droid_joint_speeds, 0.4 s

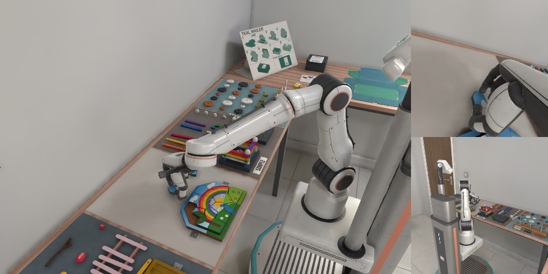R joints -47 12 99 -64 77 78, 548 323 18, 7 4 -100, 82 -57 3, 17, tips 24 39 155, 24 93 157, 9 62 95, -14 58 85, -30 57 77. Torso joints 255. Camera 87 960 787, 38 -73 -57, -89 -46 -1

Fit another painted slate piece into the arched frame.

[0.02, -0.26, 0.18, 0.23, -0.39, -0.46, 0.98, 0.000, 0.000, 0.000, 0.000, 0.000, 0.000, -0.001, 0.003, -0.009, 0.000, 0.003, -0.008, -0.002, 0.003, -0.007, 0.000]
